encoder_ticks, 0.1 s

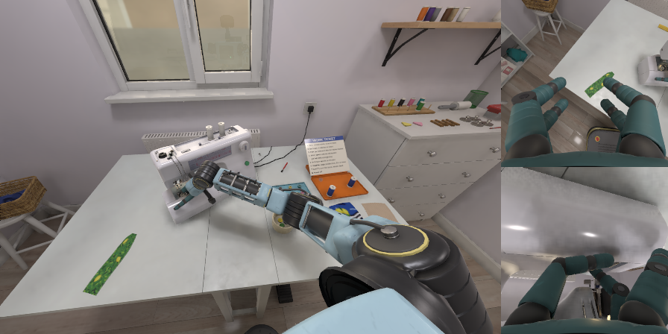R joints 44 23 -46 80 32 -64 -68, 653 -113 839, 59 19 -78, -29 96 1, 51, tips 18 25 104, 19 92 115, -19 15 133, -19 -30 131. L joints 115 81 -95 134 -107 80 -31, 473 292 1079, 64 5 -77, 9 -100 0, 51, tips 19 34 131, 19 -33 131, -19 -33 131, -19 33 131. Torso joints 664. Base. Head -34 40. Camera 123 -45 1374, 63 -43 -65, -57 -82 0
2554,2306,1522,2964,2408,1322,1276,51,18,25,104,19,92,115,-19,15,133,-19,-30,131,3357,2972,971,3570,829,2960,1690,51,19,34,131,19,-33,131,-19,-33,131,-19,33,131,664,0,0,2048,1656,2505

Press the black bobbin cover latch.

2549,2324,1529,2965,2422,1326,1261,51,18,25,104,19,92,115,-19,-2,127,-19,-30,132,3357,2968,971,3569,829,2962,1692,51,19,34,131,19,-34,131,-19,-34,131,-19,33,131,664,0,0,2048,1656,2505
